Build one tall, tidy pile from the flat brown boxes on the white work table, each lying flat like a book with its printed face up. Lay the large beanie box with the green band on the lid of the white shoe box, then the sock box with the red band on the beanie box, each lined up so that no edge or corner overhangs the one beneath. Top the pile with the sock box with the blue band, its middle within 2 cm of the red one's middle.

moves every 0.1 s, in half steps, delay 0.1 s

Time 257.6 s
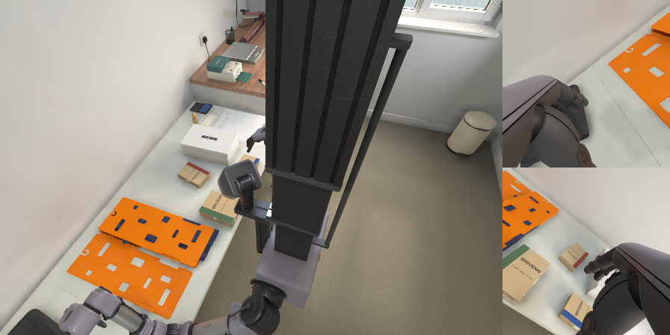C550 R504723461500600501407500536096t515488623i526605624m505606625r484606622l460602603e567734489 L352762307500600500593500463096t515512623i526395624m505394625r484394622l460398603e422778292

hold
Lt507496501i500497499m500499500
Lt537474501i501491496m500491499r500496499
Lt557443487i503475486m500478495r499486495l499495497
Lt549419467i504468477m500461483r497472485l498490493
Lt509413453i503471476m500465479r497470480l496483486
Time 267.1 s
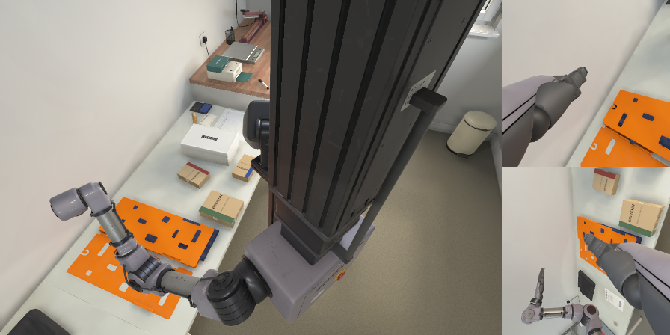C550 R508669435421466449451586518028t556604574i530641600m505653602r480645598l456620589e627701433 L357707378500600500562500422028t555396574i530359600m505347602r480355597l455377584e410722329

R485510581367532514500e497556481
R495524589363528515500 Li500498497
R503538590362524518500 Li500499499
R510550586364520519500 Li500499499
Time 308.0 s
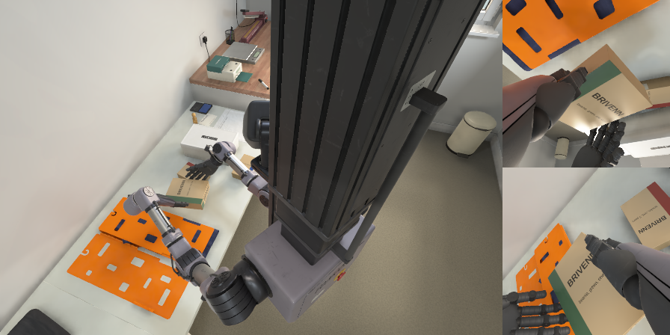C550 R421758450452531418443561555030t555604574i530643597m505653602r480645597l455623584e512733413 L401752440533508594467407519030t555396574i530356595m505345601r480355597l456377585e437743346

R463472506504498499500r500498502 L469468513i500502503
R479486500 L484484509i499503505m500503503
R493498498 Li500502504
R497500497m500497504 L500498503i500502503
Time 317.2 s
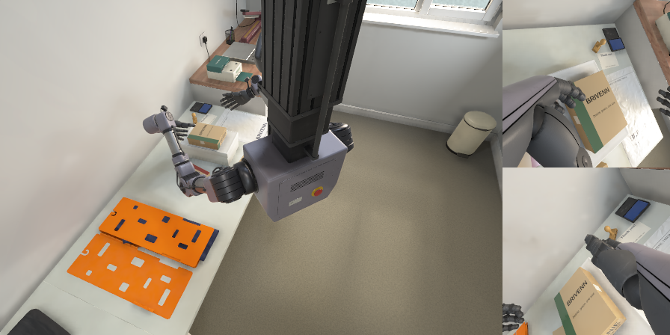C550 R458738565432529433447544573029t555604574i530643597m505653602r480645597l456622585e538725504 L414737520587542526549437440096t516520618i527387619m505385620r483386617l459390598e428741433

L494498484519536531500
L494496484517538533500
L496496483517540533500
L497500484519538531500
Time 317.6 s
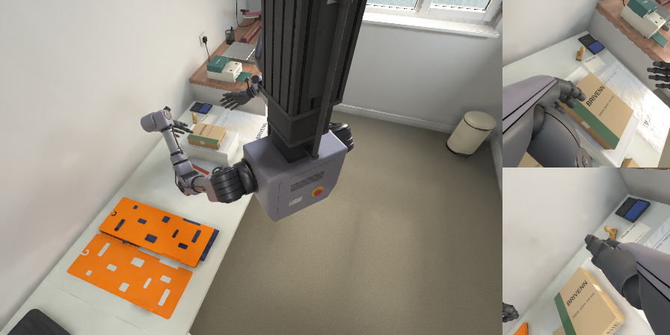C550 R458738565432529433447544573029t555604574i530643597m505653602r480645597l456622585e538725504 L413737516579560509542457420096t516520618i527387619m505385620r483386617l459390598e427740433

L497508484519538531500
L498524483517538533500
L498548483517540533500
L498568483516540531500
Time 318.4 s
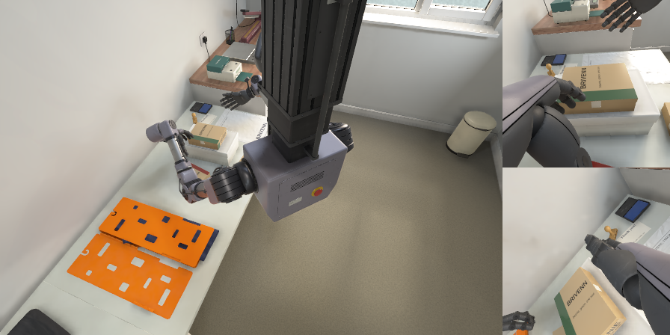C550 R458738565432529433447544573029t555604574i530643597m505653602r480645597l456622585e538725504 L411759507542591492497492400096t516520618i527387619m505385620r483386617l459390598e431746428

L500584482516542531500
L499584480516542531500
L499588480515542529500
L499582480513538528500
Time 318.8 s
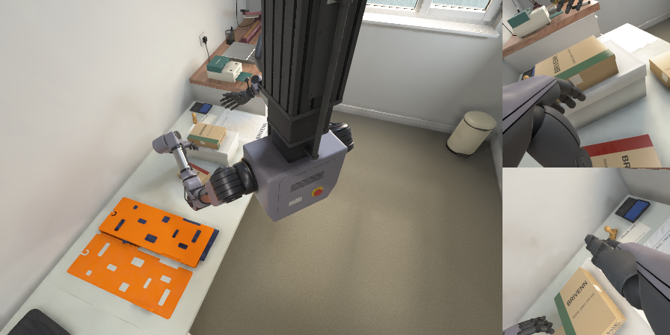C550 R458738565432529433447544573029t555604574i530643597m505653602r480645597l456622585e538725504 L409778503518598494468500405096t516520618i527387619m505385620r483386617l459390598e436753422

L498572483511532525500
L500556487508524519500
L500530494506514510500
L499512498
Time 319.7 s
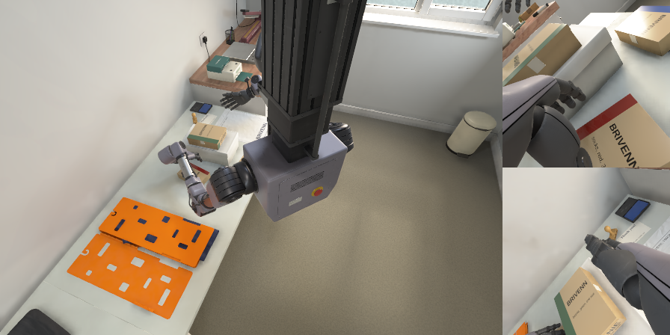C550 R458738565432529433447544573029t555604574i530643597m505653602r480645597l456622585e538725504 L408793500500600500447500415096t516520618i527387619m505385620r483386617l459390598e440757418

L507514489
L505524490
L503534492
L500540497
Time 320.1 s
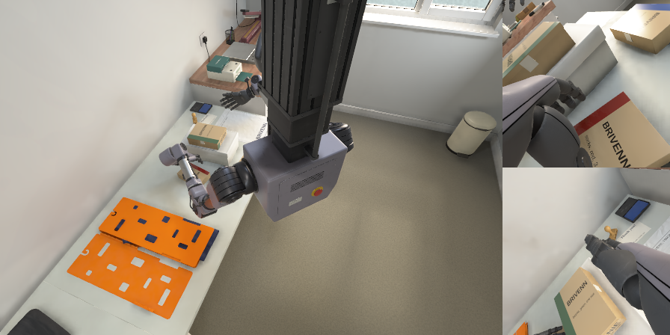C550 R458738565432529433447544573029t555604574i530643597m505653602r480645597l456622585e538725504 L409796498500600500446500416096t516520618i527387619m505385620r483386617l459390598e441758416

L500538500
L500532500
L500522500
L500512500
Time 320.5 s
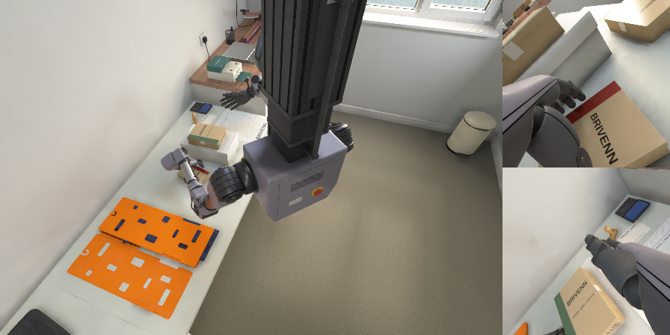C550 R458738565432529433447544573029t555604574i530643597m505653602r480645597l456622585e538725504 L409804498500600500446500416096t516520618i527387619m505385620r483386617l459390598e443759416

hold
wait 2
Lt500497502i500502502m500503502r500503502l501503502
Lt500496503i500503502m500504503r500505503l501505503
Li499505503m500504503l501505503
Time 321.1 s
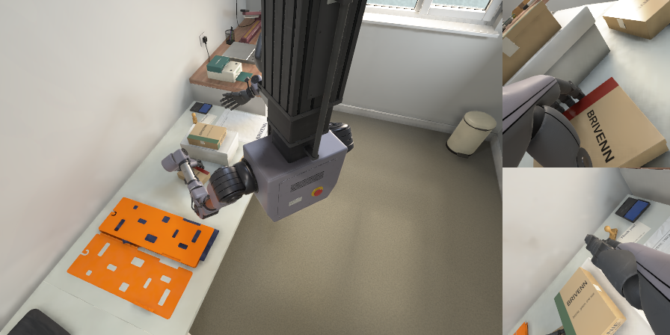C550 R458738565432529433447544573029t555604574i530643597m505653602r480645597l456622585e538725504 L409805498500600500446499416096t516520618i527387620m505386621r483386617l459391599e443759416

Lt499496502i499506503m500505503r501505503l501504503
Lt499496503i500501501m500505503r500505502l501504503
Lt500496502i500499499m500506501r500505501
Lt500496502m500506501r500505500l501504502
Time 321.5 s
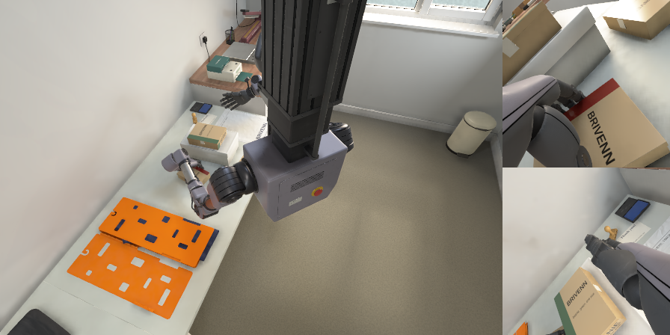C550 R458738565432529433447544573029t555604574i530643597m505653602r480645597l456622585e538725504 L410805498500600500446500416096t515515622i526391623m505392625r484393621l460397603e443759416

Lt500496501m500505500r500501500l501503502
Lt500494502i500504502m500501501r500502501
Lt500483504i499509504m500504501r500504501
Lt500473505i499514504m500508501
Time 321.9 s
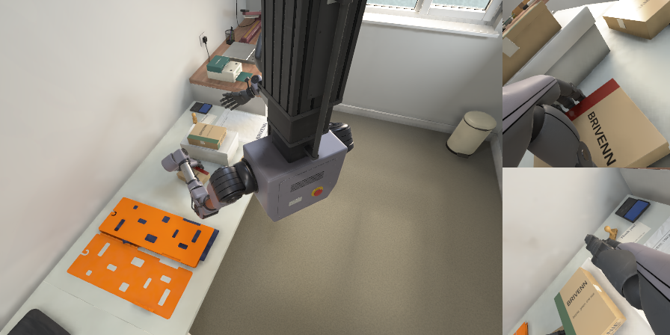C550 R458738565432529433447544573029t555604574i530643597m505653602r480645597l456622585e538725504 L409805498500600499446499416096t515514622i526390622m505395625r484394621l461401605e443759416

Lt500472504i499514504m500510501r500506501
Lt500471504i499516505m500513501r500507502
Li499515505l500502501
Lm500513500
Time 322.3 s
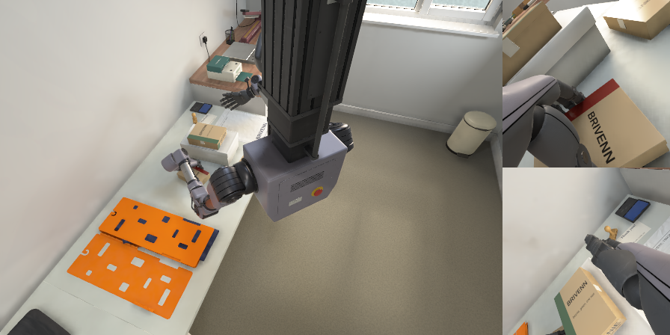C550 R458738565432529433447544573029t555604574i530643597m505653602r480645597l456622585e538725504 L409805498500600500446500416096t515509624i526393624m505396626r484396622l461402605e443759416

Lm500511500r500505501
hold
L500500497
L500492497
L499470498
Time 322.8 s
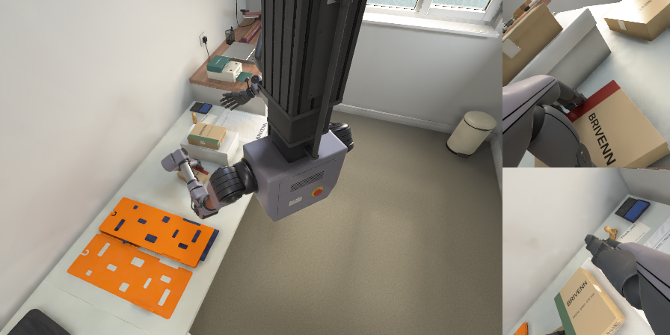C550 R458738565432529433447544573029t555604574i530643597m505653602r480645597l456622585e538725504 L410804498500600500446500416096t514510624i526394624m505397626r484397622l461403606e443759415

L498440501
L500420503t502473503i500511502r500504501
L501410502t501485499i500508501m500506500r500501500l501503501
L503406510t501491498i500506500
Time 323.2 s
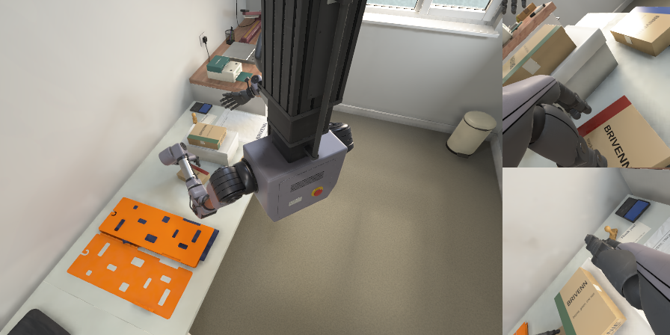C550 R458738565432529433447544573029t555604574i530643597m505653602r480645597l456622585e538725504 L410791498499600500446499416058t515482628i524410628m505407626r485401623l461404606e441758416

L506422516500498500500t499524497i501487497m500502500r500499499l500501501
L505464512t499524498i502485497m500504500r500502499l500502501
L503492503t499516498i501487497m500505500l501505502
Li501494498m500505500r500504500l501503501
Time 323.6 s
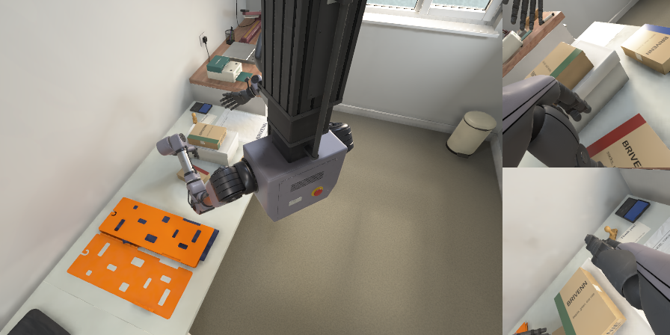C550 R458738565432529433447544573029t555604574i530643597m505653602r480645597l456622585e538725504 L410778500499600500447499415074t515498625i525406628m505412626r485402622l462408608e439756420

Lt500498500i501495498m500505500r500505500l501504501
Lt500496500i501495498m500505500l501504500
Li501491498m500505500r500504500l501504500
Lm500506500r500505500l500501499
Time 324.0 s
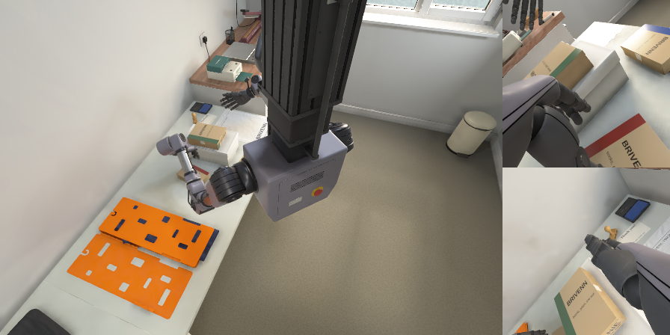C550 R458738565432529433447544573029t555604574i530643597m505653602r480645597l456622585e538725504 L410778500499600500447499415069t515495625i525405627m505418626r485407622l464417611e439756420

Lt500497500m500506500l500498498
Lt500497500m500506500r500505500
Lt500497499m500506499r500505500
Lt500497499m500506499r500505500l500502499
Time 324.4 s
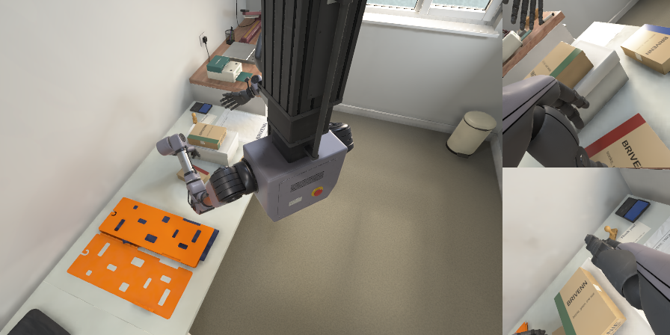C550 R458738565432529433447544573029t555604574i530643597m505653602r480645597l456622585e538725504 L410778500499600500447499415065t515492625i525399626m505425626r486413622l464417610e439756420

Lt500496500m500506500r500505500l501505500
Lt500495500r500505500l501506500
Lt500495500m500505500r500505500l501506500
Lt500496500m500505500r500505500l501506500
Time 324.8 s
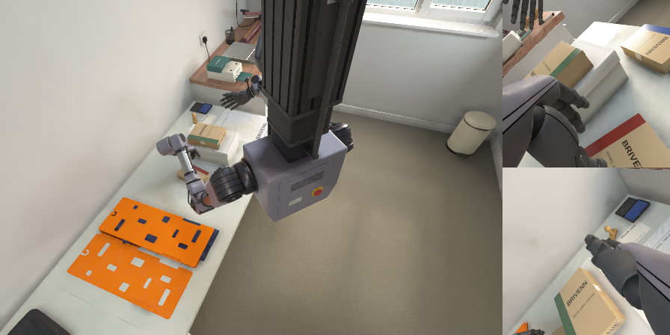C550 R458738565432529433447544573029t555604574i530643597m505653602r480645597l456622585e538725504 L410778500499600500447499415056t515487624i526399626m505432625r486420622l466422609e439756420

Lt500496500m500505500r500505500l501506500
Lt500496500m500505500r500505500l501505500
Lt500496500m500505500r500505500l501505500
Lt500497500m500505500r500505500l501505500
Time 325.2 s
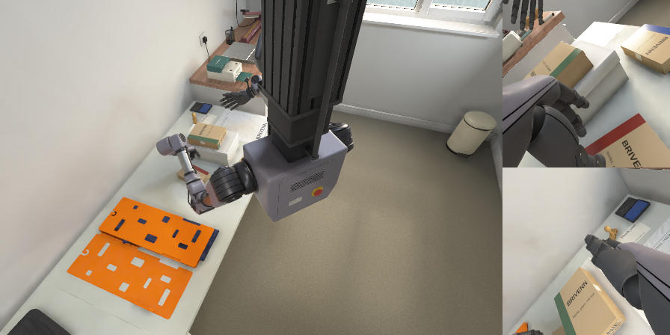C550 R458738565432529433447544573029t555604574i530643597m505653602r480645597l456622585e538725504 L410778500499600500447499415048t515482624i526399626m505439625r487426622l467430609e439756420

Lt500497500m500505500r500505500l501505500
Lt500497500m500505500r500505500l501504500
Lt500497500m500505500r500505500l501504500
Lt500497500m500505499r500505500l501504500
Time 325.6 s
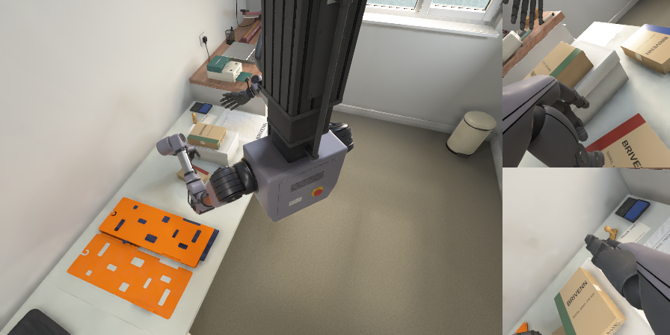C550 R458738565432529433447544573029t555604574i530643597m505653602r480645597l456622585e538725504 L410778500499600500447499415042t515479624i526399626m505445626r487432622l468435609e439756420

Lt500497500r500505500l501504500
Lt500496500m500502500r500505500l501504500
Lr500505500l501504500
Lt500496500r500506500l501504500
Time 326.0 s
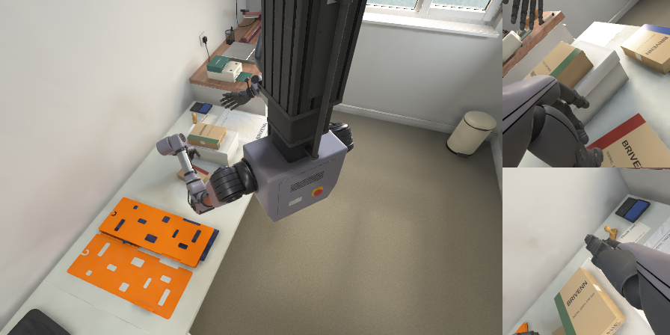C550 R458738565432529433447544573029t555604574i530643597m505653602r480645597l456622585e538725504 L410778500499600500447499415036t515475624i526399626m505449625r488438622l469441609e439756420

Lt500496500r501506500l501504500
Lt500496500r501506500l501505500
Lt500496500r501506500l501504500
Lt500497500
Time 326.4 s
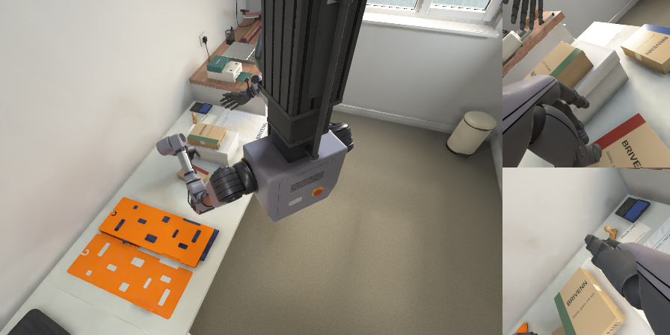C550 R458738565432529433447544573029t555604574i530643597m505653602r480645597l456622585e538725504 L410778500499600500447499415031t515470624i526399626m505449625r489446622l470446609e439756420

Lt500497500
Lt500496500
hold
Lt500496500
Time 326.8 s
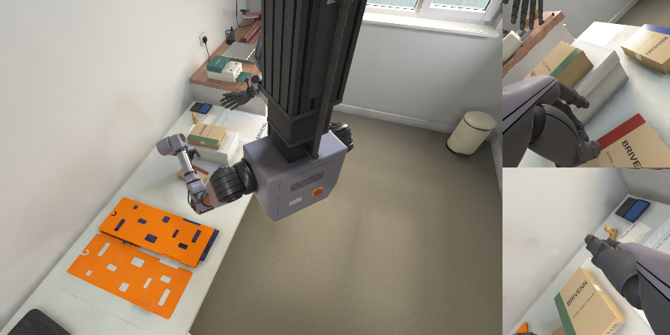C550 R458738565432529433447544573029t555604574i530643597m505653602r480645597l456622585e538725504 L410778500499600500447499415027t515466624i526399626m505449625r489449622l471448609e439756420

Lt499496500
hold
Lt500496500
Lt500496500
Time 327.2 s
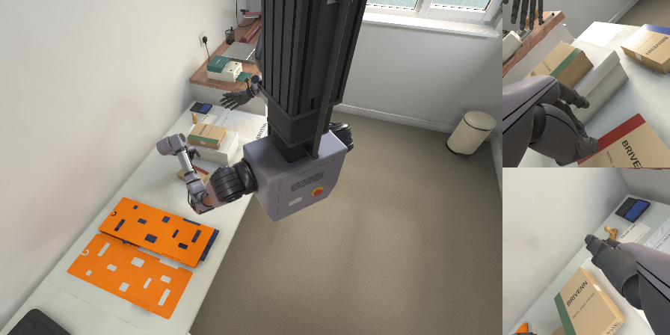C550 R458738565432529433447544573029t555604574i530643597m505653602r480645597l456622585e538725504 L410778500499600500447499415023t515462624i526399626m505449625r489449622l471448609e439756420

Lt500496500
Lt500497499i500501500m500502499r499490500l498491501
Lt502487495i500507502m500504498r498481500l496481500
Lt500498500i500500499m500501500r500502500l500502500
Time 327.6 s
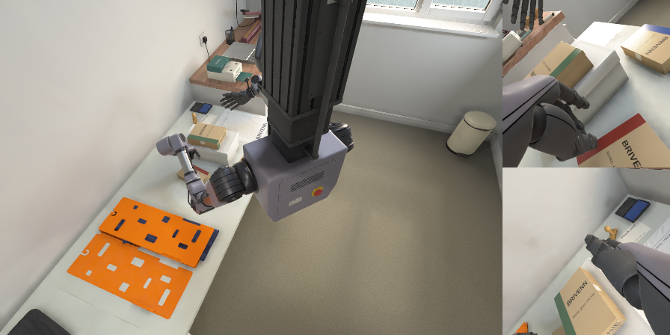C550 R458738565432529433447544573029t555604574i530643597m505653602r480645597l456622585e538725504 L410778500499600500447499415017t515458624i525401626m505449625r488444622l470443610e439756420

Li500498498r501506500l502508499
Li500497498r501506499l501507499
Li500497498r500503499l501503499
Li500496498r500504500l501503500
